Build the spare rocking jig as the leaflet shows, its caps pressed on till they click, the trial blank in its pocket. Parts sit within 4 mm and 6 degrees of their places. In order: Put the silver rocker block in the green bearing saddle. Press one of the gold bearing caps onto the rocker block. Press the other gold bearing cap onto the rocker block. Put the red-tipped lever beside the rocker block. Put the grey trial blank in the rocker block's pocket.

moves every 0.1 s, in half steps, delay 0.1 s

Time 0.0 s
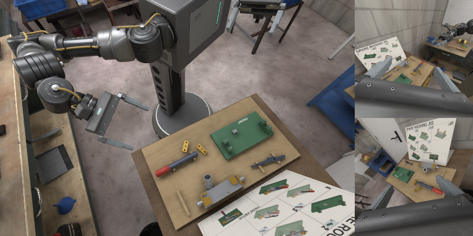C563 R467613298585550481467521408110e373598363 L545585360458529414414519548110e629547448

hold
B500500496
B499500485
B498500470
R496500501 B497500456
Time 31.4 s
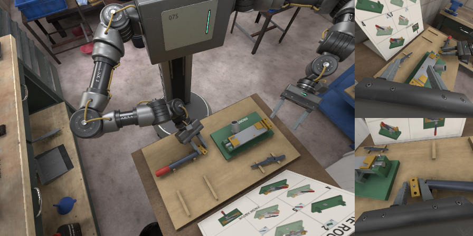C563 R518680302555560443428500431029e419630310 L587646316452557433419501559070e653597415

hold
hold
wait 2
R500482502
R503464503
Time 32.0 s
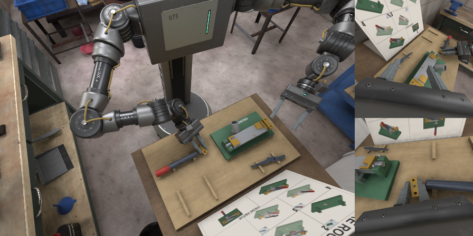C563 R518680302555560443428500431019e419629310 L587646316452557433419501559070e653597415

R518450501502506500500e583422465
R535444501502512500500e634402462
R552444499500518502500e683376472
R563452497500522502500e698360499
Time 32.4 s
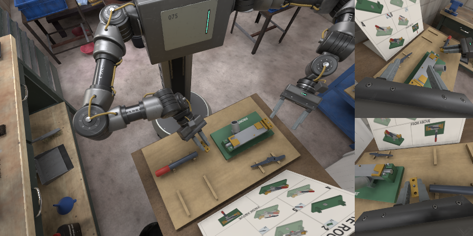C563 R523670303554560441425502434019e441612304 L587646316452557433419501559070e653597415

R571454497500526502500e704350527
R575458498500530502500e688364556
R574466502498528501500e662386570
R555492504498520501500e613434560
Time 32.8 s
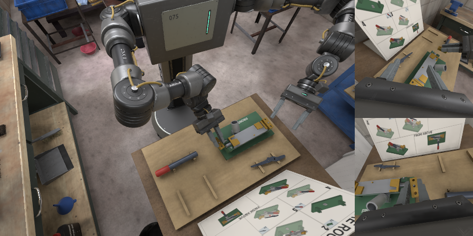C563 R537662302542561432415501448019e478586313 L587646316452557433419501559070e653597415

R531510502500512500500e564468539
R511512499
hold
hold
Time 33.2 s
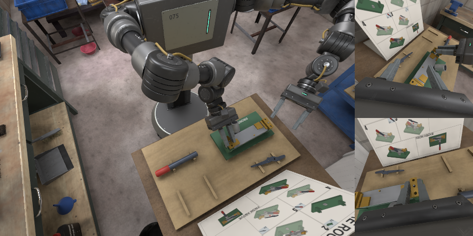C563 R543663303537561429411501455019e486582318 L588646316452557433419501559070e653597415

hold
hold
hold
R500502500
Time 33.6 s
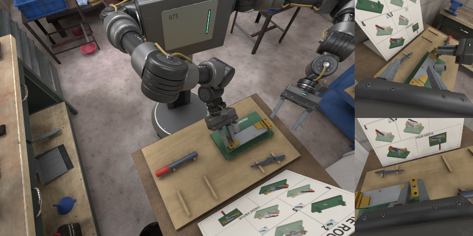C563 R543663303537561429411501454019e486582318 L588646316452557433419501559070e653597415

R500504498498500501500e509496506
R502508499e514494510
R502510499e512492509
R502510500e509494506
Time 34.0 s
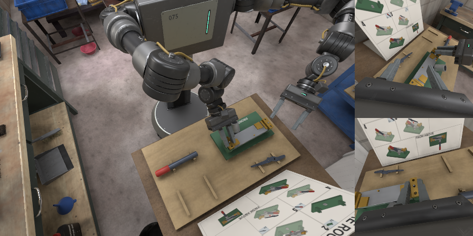C563 R544664303536560429411500454019e488581320 L587646316452557433419501559070e653597415

R500512500e505498503
R500510500
R500512500
R500512500
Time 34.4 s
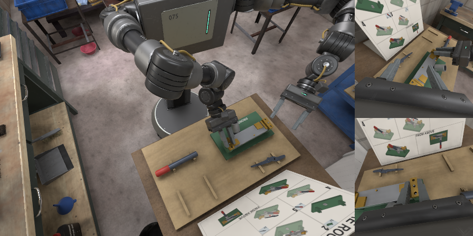C563 R544666302536560429411500454019e489582320 L587646316452557433419501559070e653597415

R500516500
R500520500
R500502498502500500500
hold
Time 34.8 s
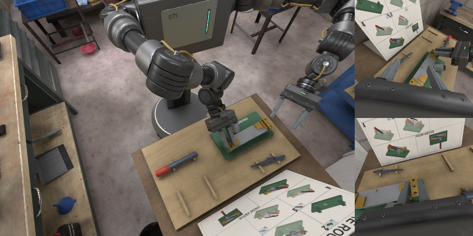C563 R544666302537558428411500455019e490582320 L587645316452557433419501559070e653597415

hold
hold
hold
hold
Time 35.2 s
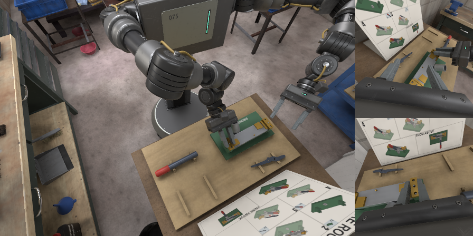C563 R544666302537559428411500454019e489582320 L587646316452557433419501559070e653597415

R500504500502500500500
R500508500
R500512500
R500516500502498500500
R500522500
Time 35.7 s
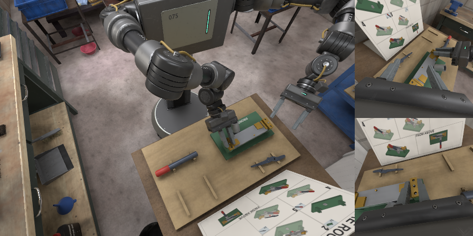C563 R544666302537559428411500454019e489582320 L587646316452557433419501559070e653597415

R500526500
R500530500
R501502496500500500500
hold
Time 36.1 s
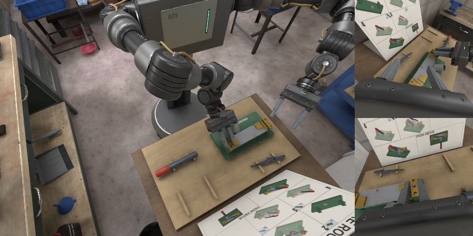C563 R544666302538557428411501454020e489583320 L587645316452557433419501559070e653597415

hold
hold
hold
hold
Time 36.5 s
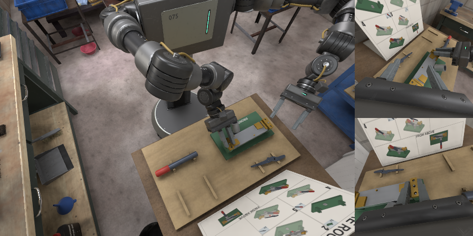C563 R544666302538558428411501454020e489583320 L587646316452557433419501559070e653597415

hold
hold
R503498497
R503496497
R503494497e506484508
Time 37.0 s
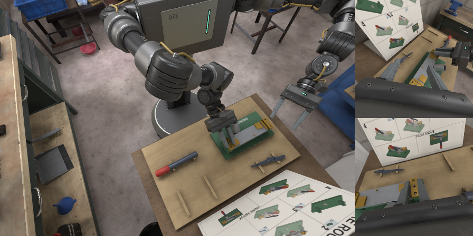C563 R544666302538558428411501454020e489583320 L587646316452557433419501559070e653597415

R500500498500500500500e500500500
hold
hold
hold
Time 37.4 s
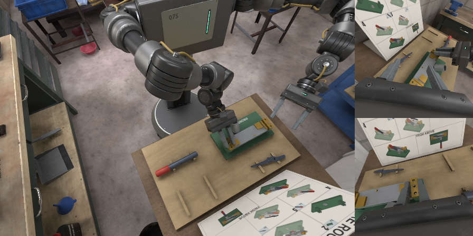C563 R544666302538559428411501454019e489582320 L587646316452557433419501559070e653597415

hold
hold
R503500497498500500510
R503500497498500501509
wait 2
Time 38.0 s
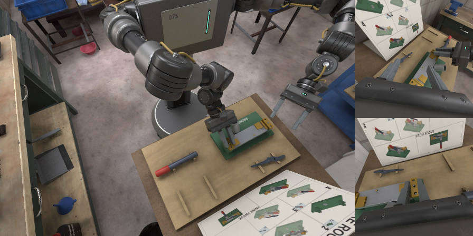C563 R544666302538558428411501454029e489582320 L587646316452557433419501559070e653597415

hold
hold
hold
hold
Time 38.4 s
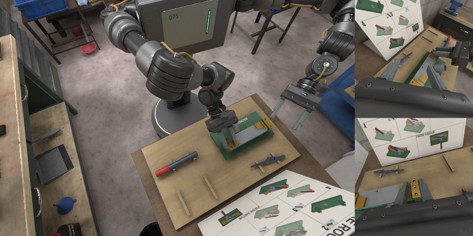C563 R544666302538558428411500454028e489583320 L587646316452557433419501559070e653597415

hold
R496484507e506474510
R490466514500498500500e508448518
R478454515500492500500e482440506
R465458510502484500500e438460476
